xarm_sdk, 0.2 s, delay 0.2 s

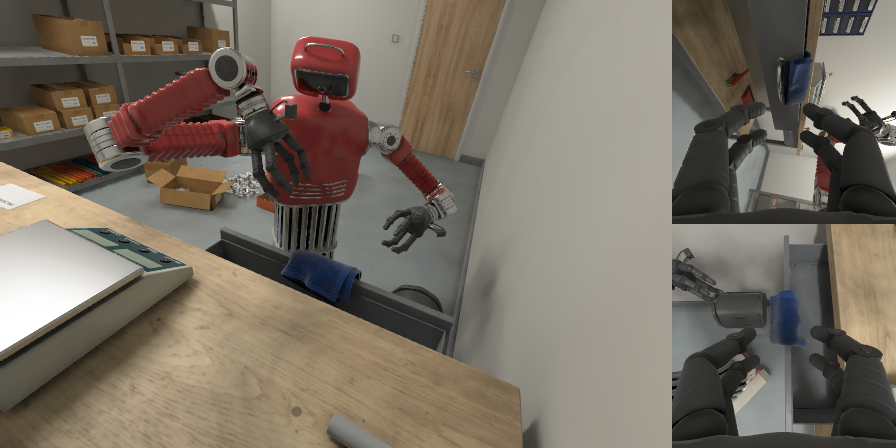R 495 -193 292, 41 41 -82, 72 -70 1, 60, tips 18 -38 147, 18 38 147, -18 39 146, -18 -38 147. L 474 104 99, 35 -92 -17, 5 -16 99, 41, tips 18 28 146, 18 -28 147, -18 -28 147, -18 28 147. Camera 1092 -345 578, -78 35 -52, 34 93 12
right.set_servo_cartesian([494.7, -193.3, 292.2, 179.6, -35.2, 46.0])
right.set_gripper_position(406)
right.move_thumb(18.4, -38.4, 146.8)
right.move_index(18.4, 37.9, 147.0)
right.move_middle(-18.4, 38.7, 146.4)
right.move_ring(-18.4, -38.4, 146.6)
left.set_servo_cartesian([473.9, 104.5, 99.3, 99.8, -0.4, 20.5])
left.set_gripper_position(273)
left.move_thumb(18.4, 28.3, 146.4)
left.move_index(18.4, -28.2, 146.5)
left.move_middle(-18.4, -28.3, 146.8)
left.move_ring(-18.4, 28.1, 146.6)

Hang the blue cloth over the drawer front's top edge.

finish()
